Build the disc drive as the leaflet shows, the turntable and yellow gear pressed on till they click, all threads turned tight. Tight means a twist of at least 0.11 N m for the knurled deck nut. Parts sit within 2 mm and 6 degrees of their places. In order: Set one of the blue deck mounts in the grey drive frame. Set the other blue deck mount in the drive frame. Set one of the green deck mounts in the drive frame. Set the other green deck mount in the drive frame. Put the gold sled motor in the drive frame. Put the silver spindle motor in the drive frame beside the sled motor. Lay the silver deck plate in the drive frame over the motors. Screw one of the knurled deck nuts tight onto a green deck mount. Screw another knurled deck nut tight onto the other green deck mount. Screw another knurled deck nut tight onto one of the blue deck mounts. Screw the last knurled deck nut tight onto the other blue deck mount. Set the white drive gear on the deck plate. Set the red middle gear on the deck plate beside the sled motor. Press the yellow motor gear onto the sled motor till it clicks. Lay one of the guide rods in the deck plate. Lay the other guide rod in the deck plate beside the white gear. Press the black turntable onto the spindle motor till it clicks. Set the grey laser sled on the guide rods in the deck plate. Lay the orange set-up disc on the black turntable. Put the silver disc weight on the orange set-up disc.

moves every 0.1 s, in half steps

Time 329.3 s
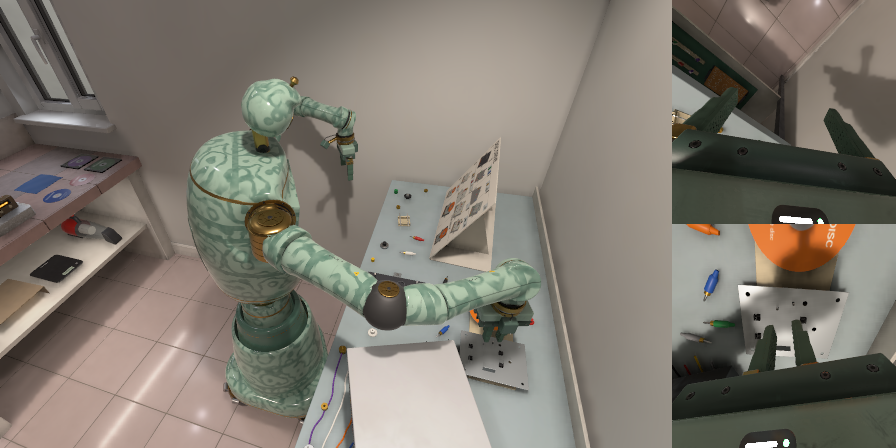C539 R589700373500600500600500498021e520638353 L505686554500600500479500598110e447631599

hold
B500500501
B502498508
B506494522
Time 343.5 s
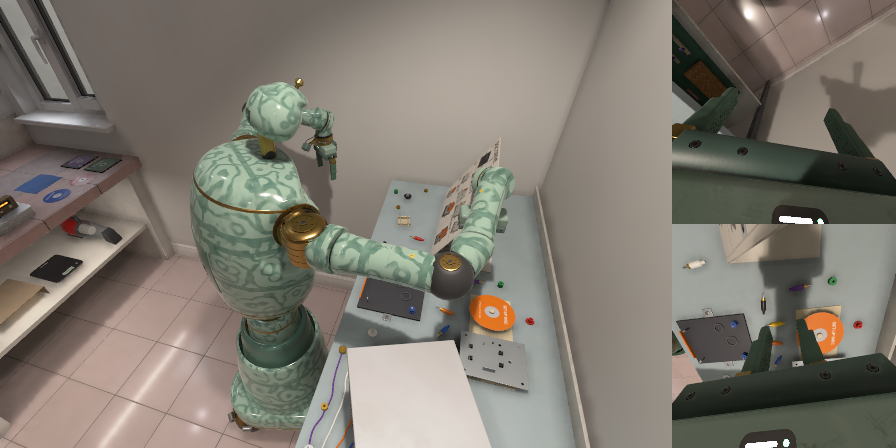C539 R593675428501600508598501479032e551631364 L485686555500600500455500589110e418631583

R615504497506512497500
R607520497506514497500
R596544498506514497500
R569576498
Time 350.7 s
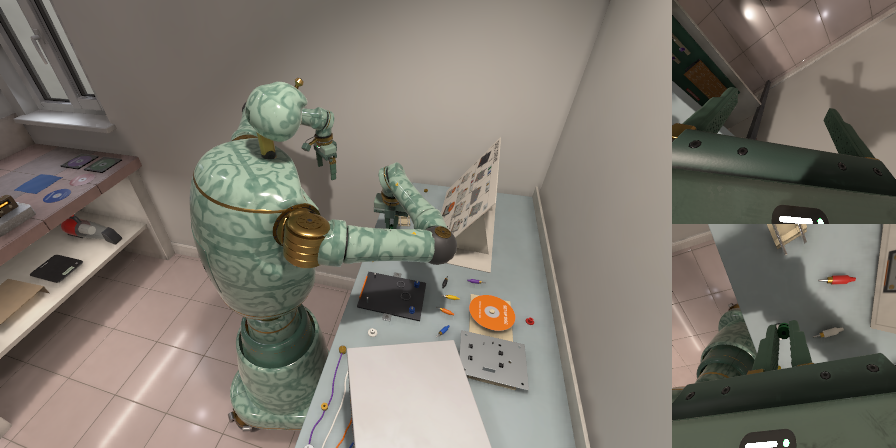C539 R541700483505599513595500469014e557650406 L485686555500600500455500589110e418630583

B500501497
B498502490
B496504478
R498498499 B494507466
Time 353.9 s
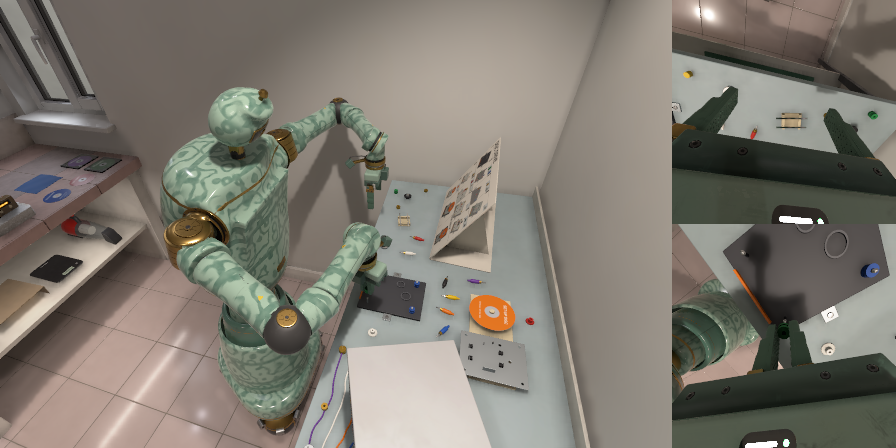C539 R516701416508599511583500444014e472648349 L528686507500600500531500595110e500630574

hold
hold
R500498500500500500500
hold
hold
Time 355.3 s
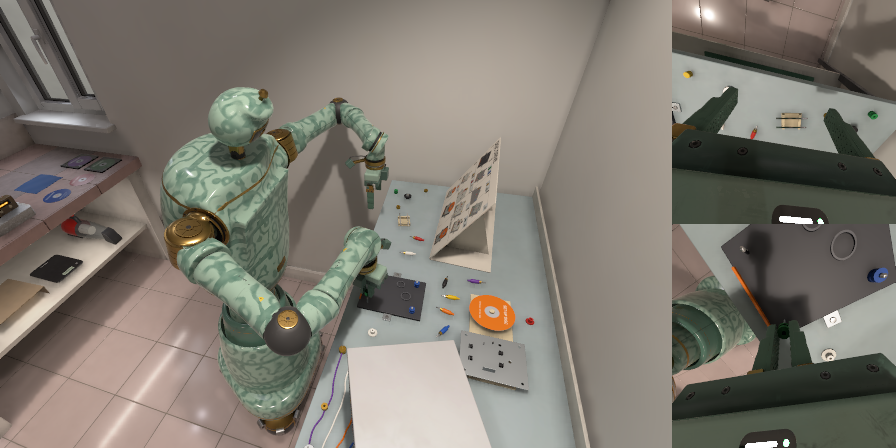C539 R516705416508599512584500445014e472650349 L528686507500600500531500595110e500630574

R500510500
R500510500
R500510500
R498508501
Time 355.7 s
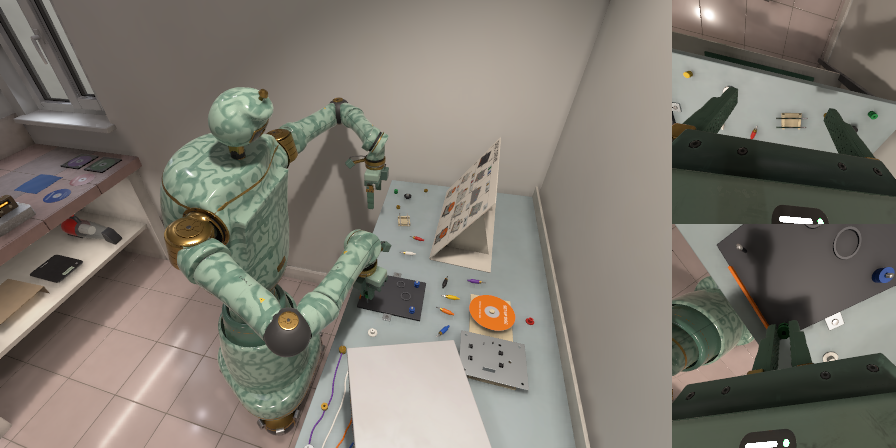C539 R516707416508599512584500445014e472651349 L528686507500600500531500595110e500630574

R498506501
R499506498
R499506498
R498506501
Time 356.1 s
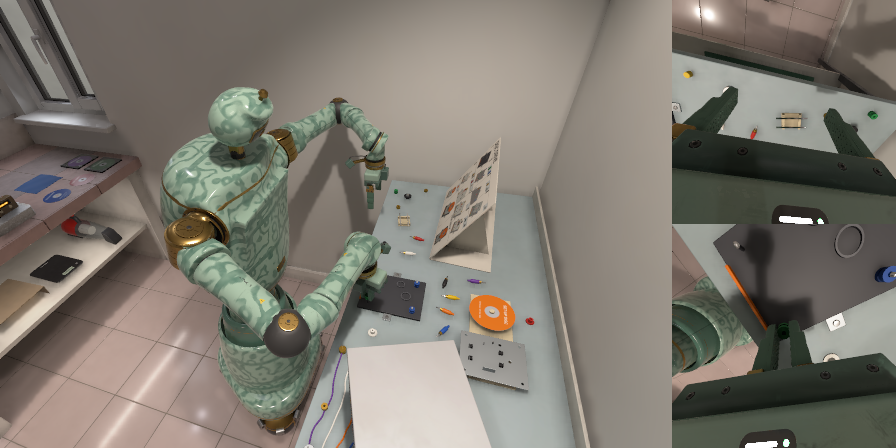C539 R516709416508599512584500445014e472652349 L528686507500600500531500595110e500630574

R498506501
R500508500
R500510500
R500514500
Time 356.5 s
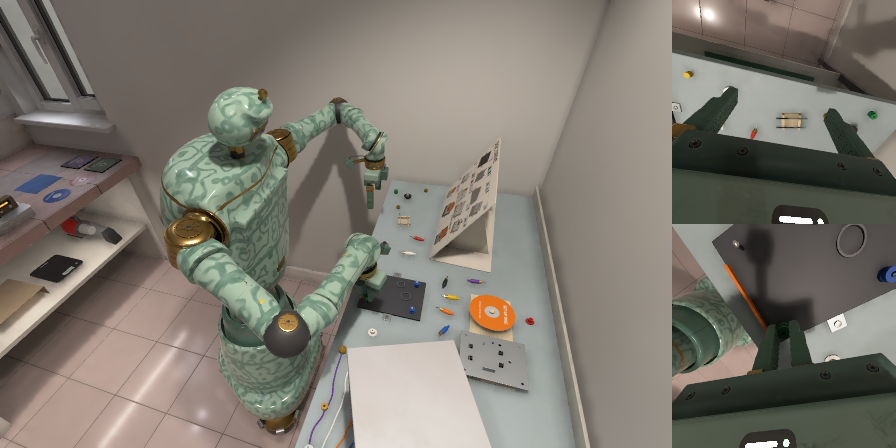C539 R516709416508599512584500445014e471652349 L528686507500600500531500595110e500630574

R500500500
hold
hold
hold
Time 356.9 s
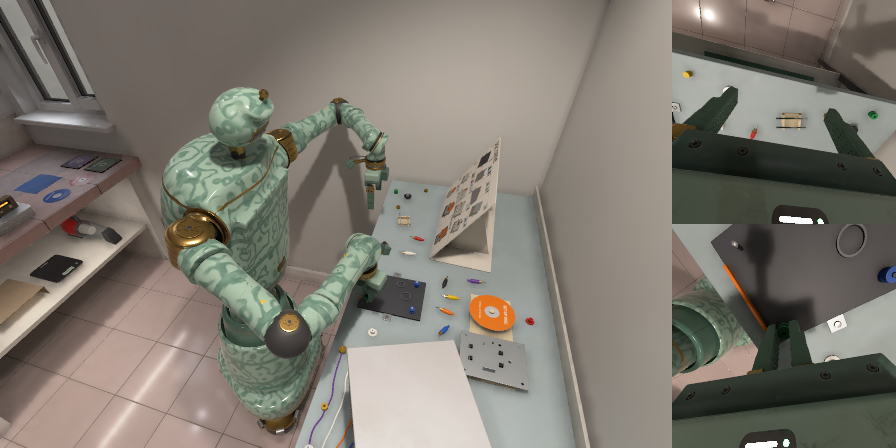C539 R516710416508599512584500445014e472652349 L528686507500600500531500595110e500631574

hold
hold
R500500500
R500504500
R500508500
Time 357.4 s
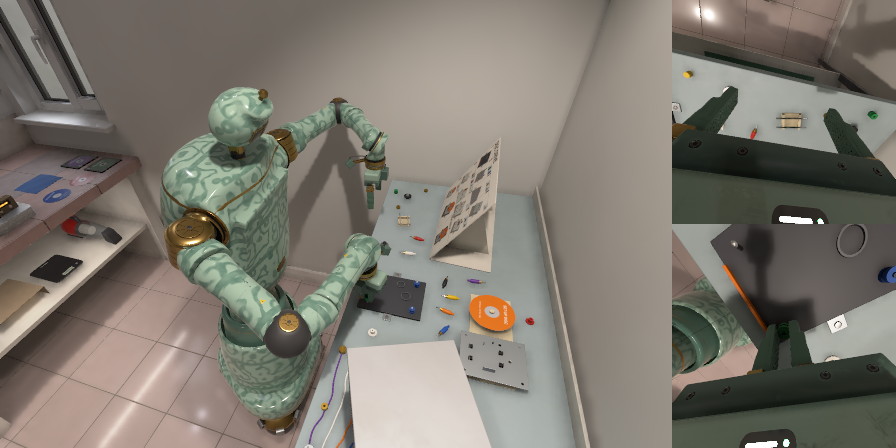C539 R516710416508599512584500445014e472653349 L528686507500600500531500595110e500630574

R500508500
R500508500
R500508500
R500508500
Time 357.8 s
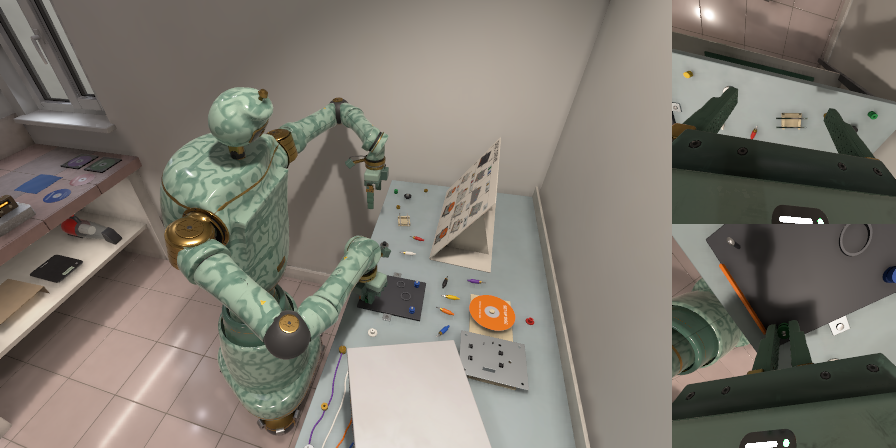C539 R516712416508599512584500445014e471654350 L528686507500600500531500595110e500630574

R500508500
R500508500
hold
hold
hold
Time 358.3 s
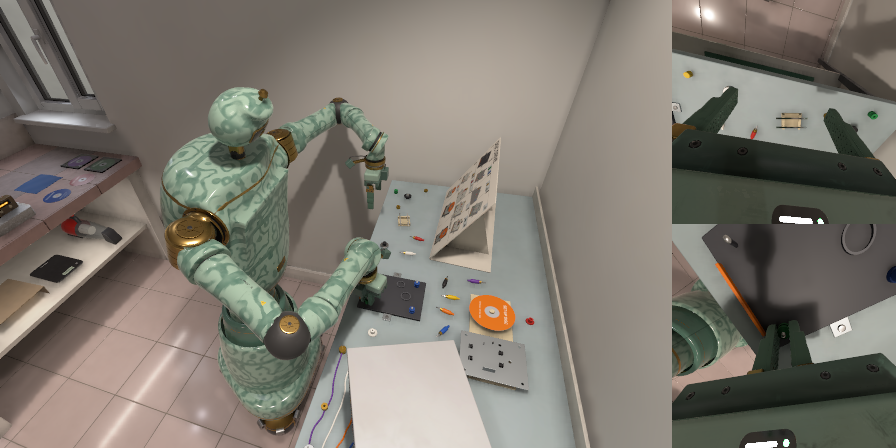C539 R516713416508599512584500445014e471654350 L528686507500600500531500595110e500630574

R500500500499500498510
R500500500499500498507
hold
hold
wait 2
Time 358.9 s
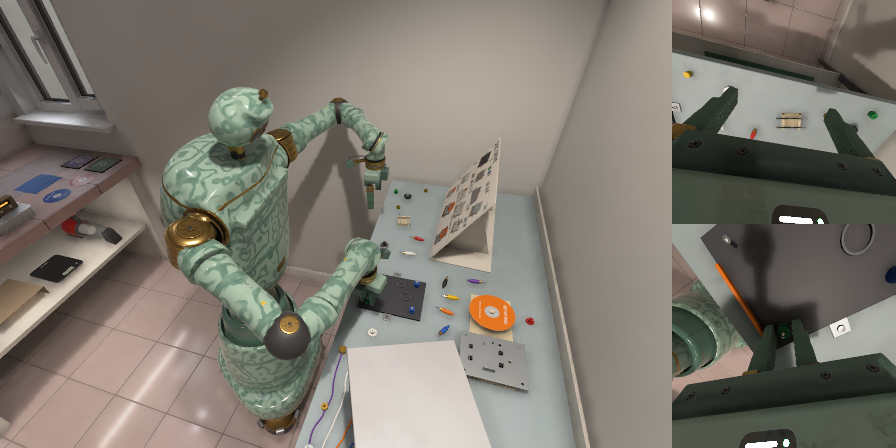C539 R517714416509599511584499445021e471654350 L528686507500600500531500595110e500630574

R498484501 L507474515500502500460
R498466501 L517450535500506500460
R497450497498500501500 L530450562500508500460
R493442492 L543466583500510500460
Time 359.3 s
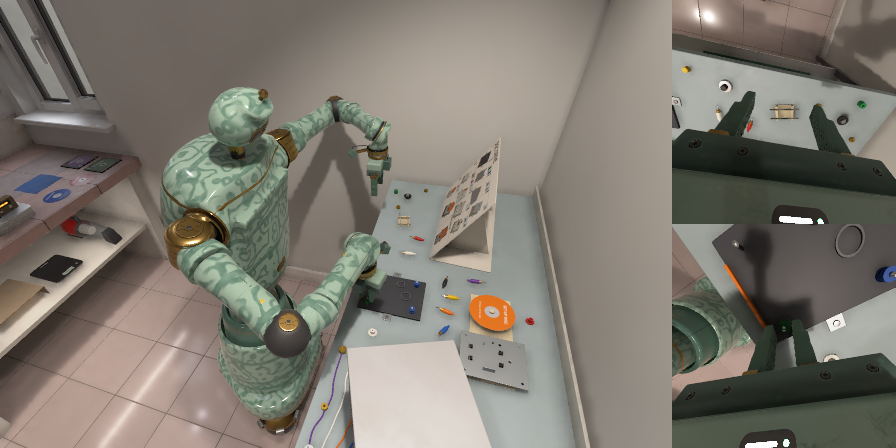C539 R516708416508599511584499445021e472651349 L531679514500600500534500594068e496630577

R484432476497500503500 L551480595500510500464
R472426458497500505500 L551490597502510499500
R460434437495500506500 L549498598502510499500
R451450423495500504500 L549510598502510499500
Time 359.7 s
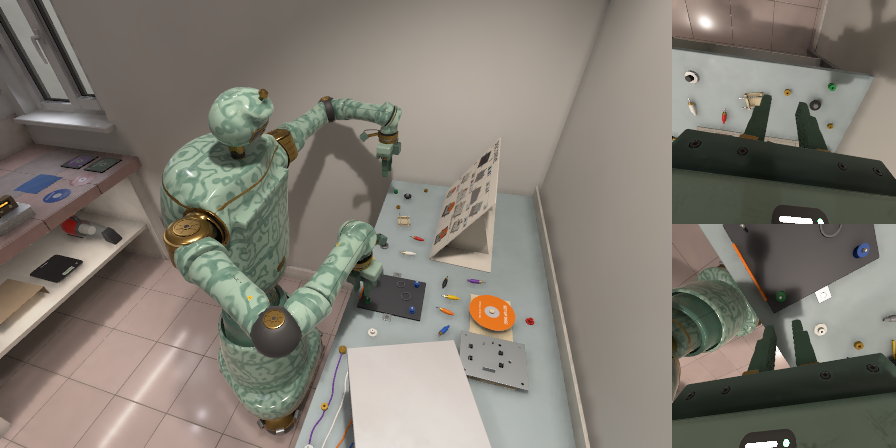C539 R511693407506599509584499445021e467641342 L543676534500600499541501591032e489632582

R444468415495500504500 L549528596502510499500
R441482412495500504500 L546546588502510499500
R440490410495500506500 L540568574502510499500
R440492408495500506500 L530586558502510499500
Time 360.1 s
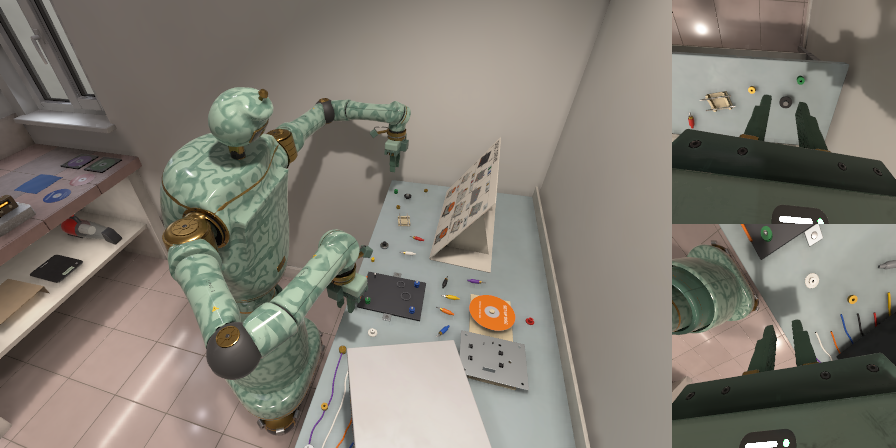C539 R499688389504600505584499445021e451636330 L552685552499600499548502588032e487634583

R440492408495500504500 L521594540502510499500
R440492410495500504500 L512590524501508497500
R447494416495500504500 L505576511501508497500
R452494425495500506500 L501560504
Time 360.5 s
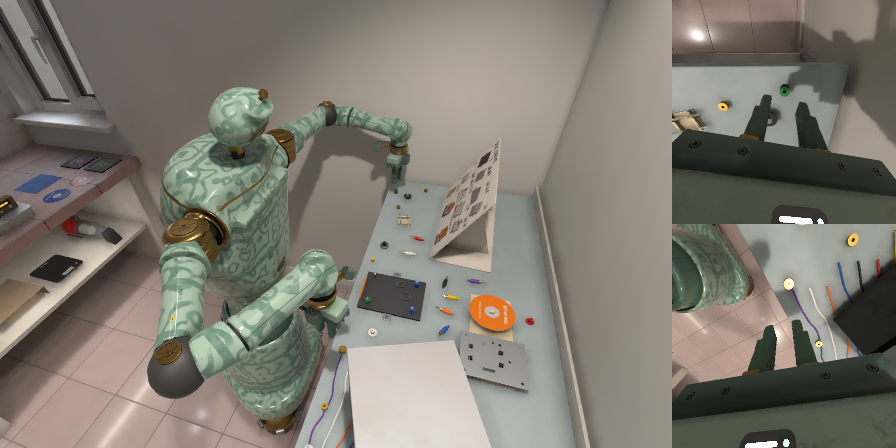C539 R488687370502600502584499445021e431634322 L555703558499600499553501585032e488636583

R460496437 L501536502
R468496451497500503500
R481498472 L499500498500502500500
hold
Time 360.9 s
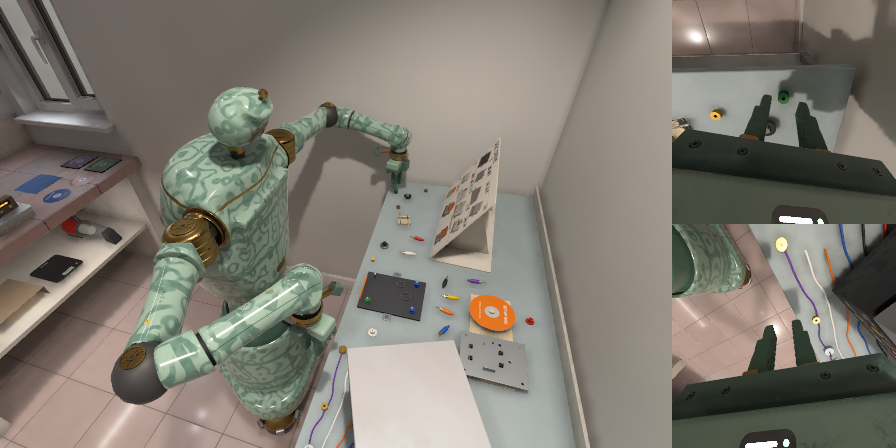C539 R481686360500600501584500445021e420633321 L555708558499600499554501584032e489637582

R499500498
L500500500
L498502501
L500518500
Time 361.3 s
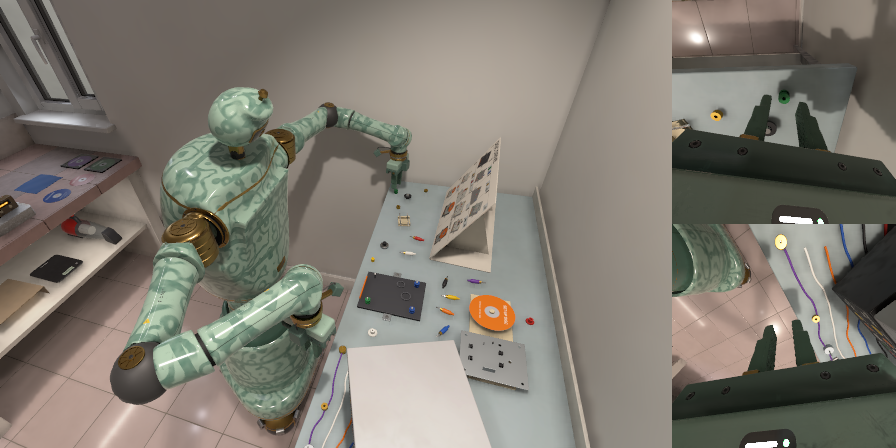C539 R481686360500600500584500445021e420633321 L556708558499600499555501584032e489637582

L502532499
L502536499
L498528501
L498516501
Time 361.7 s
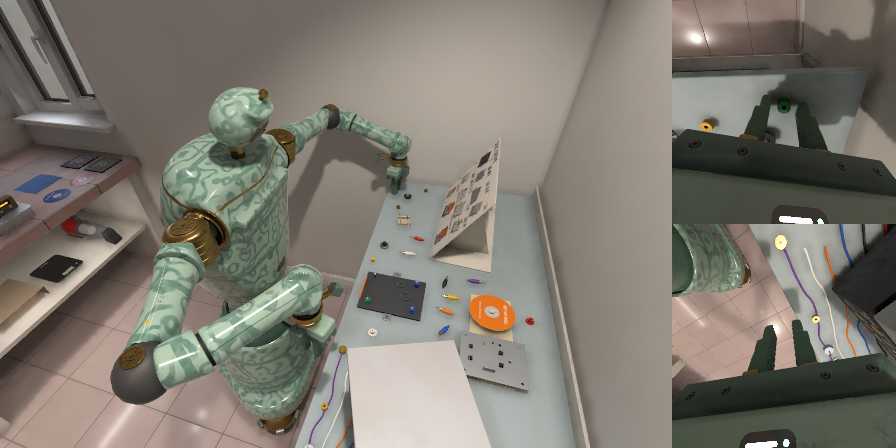C539 R481686360500600500584500445021e420633321 L556715558499600499555501584032e490639581

hold
hold
L500498500501500497480
hold
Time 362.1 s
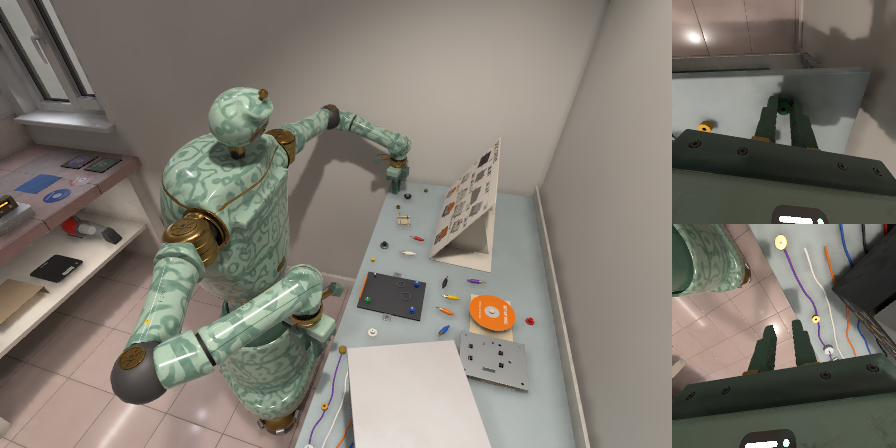C539 R481686360500600500584500445021e420633321 L556716558500600500555500584014e490639581

hold
L498498501498500501496
hold
hold
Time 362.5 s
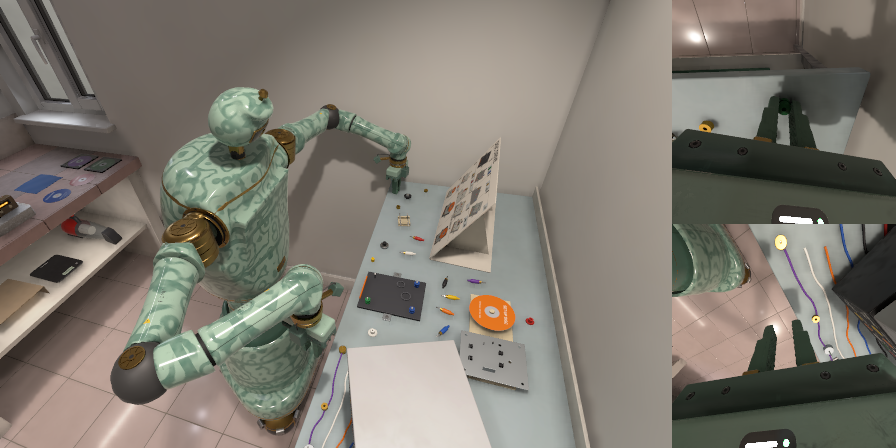C539 R481686360500600500584500445021e420633321 L556715558500600499555501584014e490639581

hold
L500488500
L499474498
L498460492
L495450483500502500500
